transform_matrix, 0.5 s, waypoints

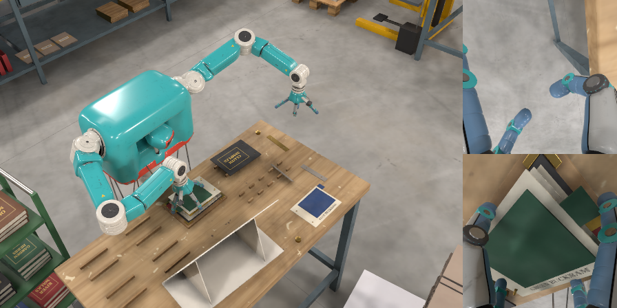R 337 -59 51, 2 18 -98, -100 5 -1, 124, tips 0 -69 124, 83 0 118, 0 69 124, -76 0 122. L 354 635 63, 0 -1 -100, 45 -89 1, 33, tips 0 24 112, 96 0 109, 0 -23 111, -96 0 109. Base. Camera 1313 -795 1494, -50 50 -71, 74 67 -4
right matrix: -0.053 -0.998 0.016 0.337 -0.982 0.055 0.180 -0.059 -0.180 -0.006 -0.984 0.051; gripper: 0.124; thumb: 0.000 -0.069 0.124; index: 0.083 0.000 0.118; middle: 0.000 0.069 0.124; ring: -0.076 0.000 0.122
left matrix: 0.892 0.451 -0.002 0.354 0.451 -0.892 -0.012 0.635 -0.007 0.010 -1.000 0.063; gripper: 0.033; thumb: 0.000 0.024 0.112; index: 0.096 0.000 0.109; middle: 0.000 -0.023 0.111; ring: -0.096 0.000 0.109
base: 0.000 0.000 0.000

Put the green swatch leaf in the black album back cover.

right matrix: -0.053 -0.998 0.014 0.336 -0.984 0.055 0.167 -0.059 -0.168 -0.005 -0.986 0.041; gripper: 0.109; thumb: 0.000 -0.054 0.126; index: 0.081 0.000 0.119; middle: 0.000 0.047 0.127
left gripper: 0.034; middle: 0.000 -0.024 0.112
